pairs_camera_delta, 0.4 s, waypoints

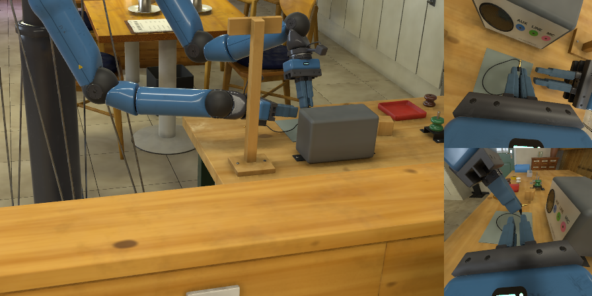R 190 -102 1917, 89 6 44, 41 25 -87, 13. L 235 -124 1938, 11 99 -8, -91 7 -41, 7. Camera 1648, 4 -90 -43

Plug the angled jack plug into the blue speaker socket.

R: position x=-6 y=+3 z=-3 rotation rx=-2.3 ry=-0.9 rz=+1.8 | L: position x=+30 y=+30 z=-22 rotation rx=+10.4 ry=+11.7 rz=-4.3 grip=-7
